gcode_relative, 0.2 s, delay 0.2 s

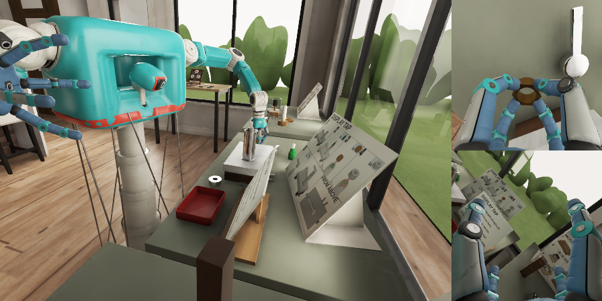R 355 -340 381, 70 71 -7, 71 -70 -4, 126, tips 0 -73 123, 72 0 123, 0 72 123, -72 0 123. L 322 496 54, 6 6 -100, 81 58 8, 29, tips 0 21 122, 20 0 122, 0 -21 122, -20 0 122. Base. Camera 754 -510 439, -49 79 -38, 84 54 4

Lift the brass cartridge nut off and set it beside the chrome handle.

T2 G91 G1 X-0.1 Y0.8 Z-7.5 A-0.3 B0.1 C-0.2 S14.3
